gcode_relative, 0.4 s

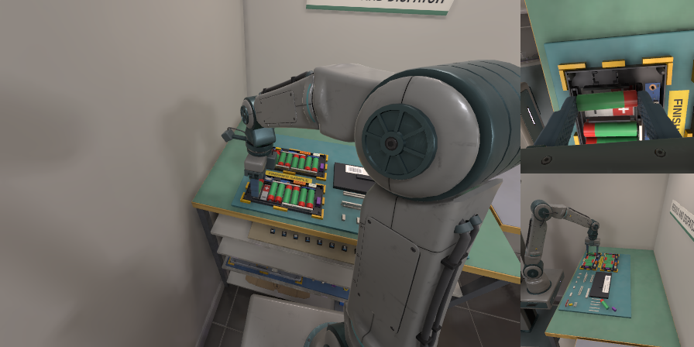R 414 246 43, -7 1 -100, 99 -8 -7, 64. Base. Camera 3 165 515, 69 13 -72, 18 -98 0

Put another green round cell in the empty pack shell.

G91 G1 X-1.7 Y-0.1 Z-8.1 A-0.2 B-2.8 C0.0 S54.8
